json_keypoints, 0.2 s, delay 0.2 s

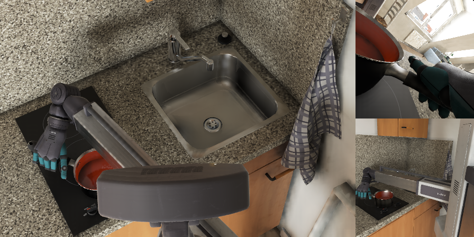R 334 673 177, -26 9 -96, -97 0 26, 0, tips 65 96 79, 21 37 75, 5 32 69, -11 30 65, -28 44 77. Camera -399 53 1541, 59 18 -79, 26 -97 -3
{"arm": {"points": [365.2, 663.0, 292.8, 343.7, 673.4, 174.8, 324.4, 673.4, 180.0], "thumb": [64.9, 95.8, 79.4], "index": [21.1, 36.5, 75.0], "middle": [5.0, 32.2, 69.1], "ring": [-11.0, 29.8, 64.9], "little": [-28.4, 44.1, 77.2]}}

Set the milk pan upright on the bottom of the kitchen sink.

{"arm": {"points": [365.2, 663.3, 341.3, 344.4, 672.4, 223.1, 325.1, 672.4, 228.2], "thumb": [64.3, 95.2, 80.0], "index": [21.7, 35.8, 69.7], "middle": [4.9, 32.2, 63.1], "ring": [-11.0, 29.8, 61.0], "little": [-28.5, 42.7, 74.3]}}
